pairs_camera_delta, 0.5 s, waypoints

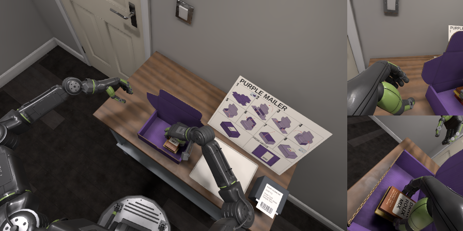R 5 116 950, -7 42 90, -84 -52 18, 53, tips 15 11 125, 24 79 125, 7 79 125, -10 43 56, -22 42 51. L -212 -88 909, 59 56 57, -53 81 -25, 34, tips 15 -22 124, 21 -72 125, 4 -71 125, -12 -72 121, -27 -74 110. Base. Camera 1810, 7 -42 -91

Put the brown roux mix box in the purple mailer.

R: position x=+2 y=+2 z=+1 rotation rx=+0.0 ry=+0.0 rz=+0.1 grip=-15 thumb thumb_x=+0 thumb_y=+12 thumb_z=-1 index index_x=-1 index_y=-6 index_z=-1 middle middle_x=+0 middle_y=-6 middle_z=-1 ring ring_x=+0 ring_y=+0 ring_z=+0 little little_x=+1 little_y=-1 little_z=+0 | L: position x=+1 y=+0 z=-1 rotation rx=+0.0 ry=-0.1 rz=+0.0 grip=+1 thumb thumb_x=+0 thumb_y=+0 thumb_z=+0 middle middle_x=+0 middle_y=+0 middle_z=+0 ring ring_x=+0 ring_y=+0 ring_z=+0 little little_x=+0 little_y=+0 little_z=+0 | base forward=+0 left=+0 turn_left=+0.0
